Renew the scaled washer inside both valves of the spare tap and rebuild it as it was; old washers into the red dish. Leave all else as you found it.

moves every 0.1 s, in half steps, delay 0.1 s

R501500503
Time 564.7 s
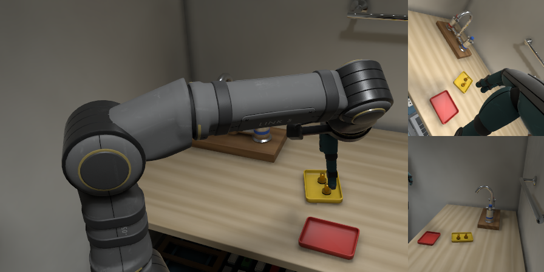C533 R542613397500600500513500599081t513490603i518589604m503590605e466570355

B504503495
B513509482
R499500504 B527517464
B539525448
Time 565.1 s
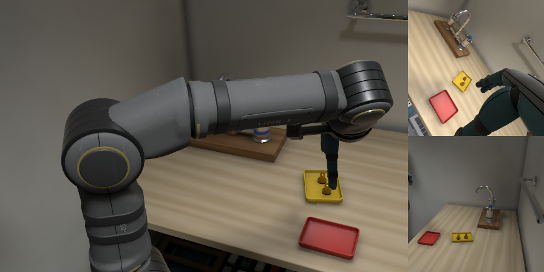C533 R543613397500600500516500599081t513490603i518589604m503590605e465570357

B548530437
B551532433
B549530434
B543526442
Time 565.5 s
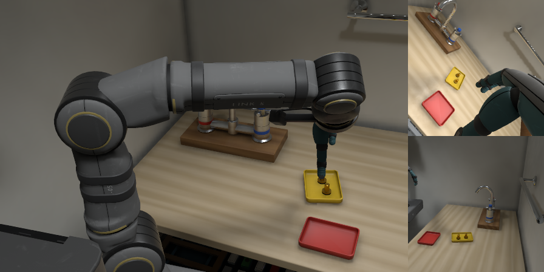C533 R542613404500600500533500594081t513490603i518589604m503590605e459570376

B533520456
B519513474
hold
hold
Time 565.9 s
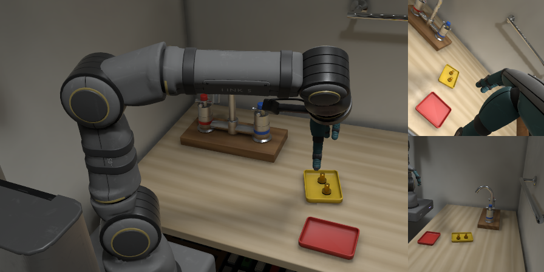C533 R543613408500600500543500590081t513490603i518589604m503590605e457570391

hold
hold
hold
R498500516500498500500t500505501i500495501m500495500
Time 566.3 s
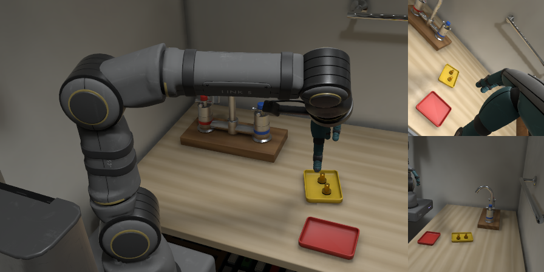C533 R543613407500600500543500590081t513490603i518589604m503590605e457570391

R494500536500496500500t500510501i500490501m500489500
R488500570500490500500t500511501i500488501m500488500
R484500600500486500500t500513500i500488500m500488500
R480500622500484500500t500512500i500489500m500488500
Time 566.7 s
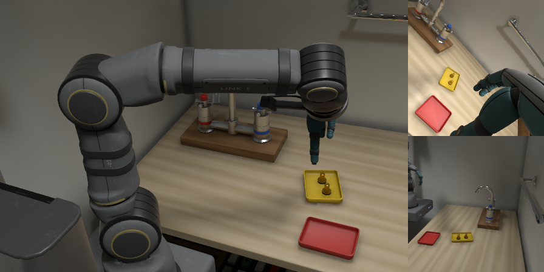C533 R542613413500600500541500591066t513499605i518578606m503579605e456570391

R476500636500482500500t500506500i500497500m500498500
R474500639500482500500t501524497i500485499m500491499
R474500641500480500500t500503500i500497500m500497500
R476500642500480500500t501517498i500489499m500492499
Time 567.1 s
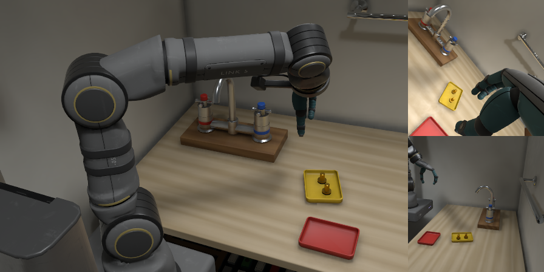C533 R538613433500600500532500595040t513516604i518566605m503570605e456570392

R476500642502480501500t500492501i500504500m500500501
R474500641502482501500m500501500
R474500641502482501500
R474500641500482500500m500501500
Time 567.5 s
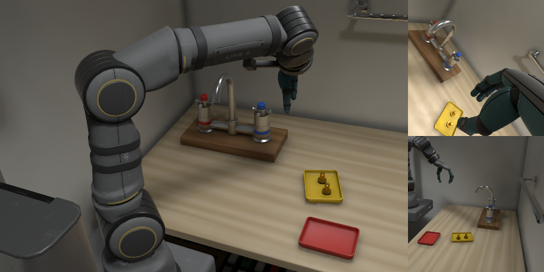C533 R534613455500600500522500598041t513513605i518567605m503568605e460570395

R476500642500480500500
R476500642500480500500
R476502642503480499500
R474514639503482499500
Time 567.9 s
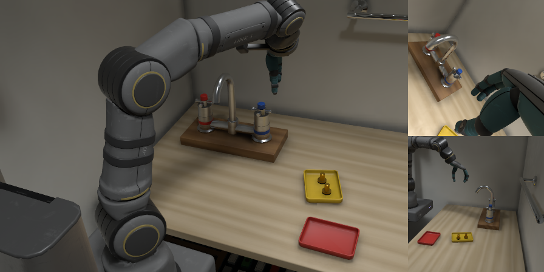C533 R530613477500600499511501599045t513511605i518568605m503569605e468571401

R476528636503482499500
R476550629502482501500
R478568624502484501500
R478582617502484501500
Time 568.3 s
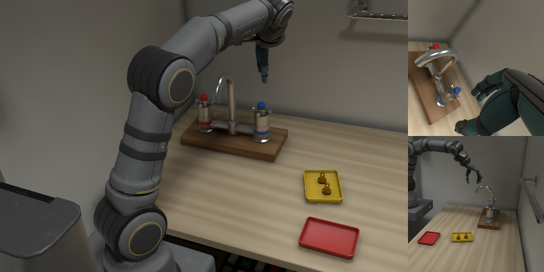C533 R526618498500600499502501600045t513511605i518568605m503569605e477576411

R480586612502486501500
R483576596500488500500
R487560574500490500500
R492538546
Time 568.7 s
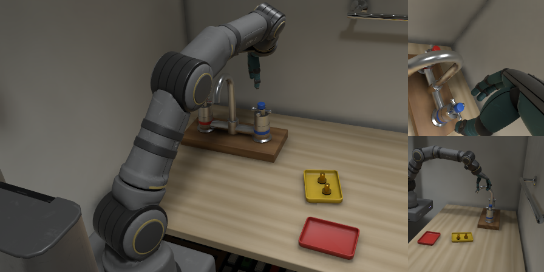C533 R523631514499600499494501600045t513511605i518568605m503569605e484583422

R497520527
R509520522
R520530528
R532556541
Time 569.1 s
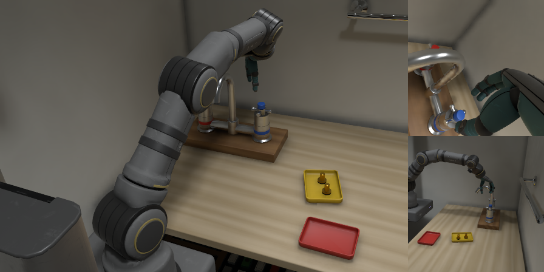C533 R523635520500600499492501600045t513511605i518568605m503569605e486588427

R537576547
R529576538
R517564523
R507538511
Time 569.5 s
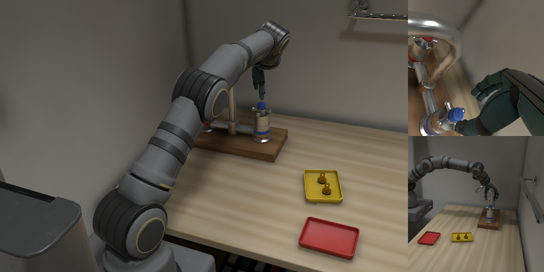C533 R528645526500600499492501600045t513511605i518568605m503569605e491596434

hold
hold
R500502500
hold
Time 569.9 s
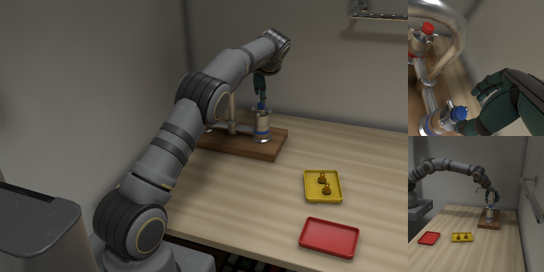C533 R528649527500600500492500600045t513511605i518568605m503569605e492599435

hold
hold
hold
R501498498
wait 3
R503514497501500498500t500506500i500494500m500494500
R505530493t500512500i500489500m500489500
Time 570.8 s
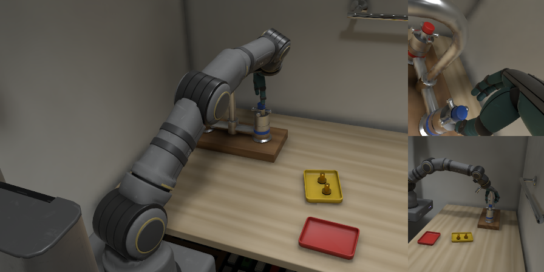C533 R528649527500600500492500600045t513511605i518568605m503569605e492599435

R503536492t500513500i500488500m500488500
R502534494t500512500i500488500m500488500
Ri500493500m500493500
Rt500507498i500495499m500497499
